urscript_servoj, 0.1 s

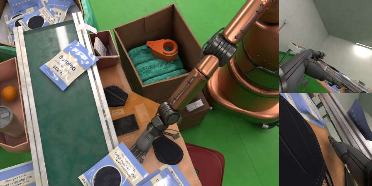R joints 24 98 -32 22 46 -3 -39, 694 -454 594, 24 -24 -94, 90 -31 31, 22, tips 47 87 62, 22 116 87, 3 128 87, -15 121 82. L joints 32 63 8 102 102 80 -106, 526 121 855, 15 -99 5, -92 -16 -36, 81, tips 13 10 103, 18 -89 104, 3 -89 105, -11 -90 102. Torso joints 21. Camera 928 -362 1731, -39 -15 -91, -35 94 0
servoj([0.4118, 1.7061, -0.5571, 0.3873, 0.8057, -0.0463, -0.6861]) # right
rq_move(186) # right
set_thumb([0.047, 0.087, 0.062]) # right
set_index([0.022, 0.116, 0.087]) # right
set_middle([0.003, 0.128, 0.087]) # right
set_ring([-0.015, 0.121, 0.082]) # right
servoj([0.5573, 1.0983, 0.1330, 1.7768, 1.7773, 1.4001, -1.8453]) # left
rq_move(0) # left
set_thumb([0.013, 0.010, 0.103]) # left
set_index([0.018, -0.089, 0.104]) # left
set_middle([0.003, -0.089, 0.105]) # left
set_ring([-0.011, -0.090, 0.102]) # left
set_torso([0.021])

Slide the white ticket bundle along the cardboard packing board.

servoj([0.4032, 1.7191, -0.6326, 0.3744, 0.8601, -0.0227, -0.6645]) # right
rq_move(188) # right
set_index([0.022, 0.117, 0.085]) # right
set_middle([0.004, 0.129, 0.086]) # right
set_ring([-0.015, 0.121, 0.081]) # right
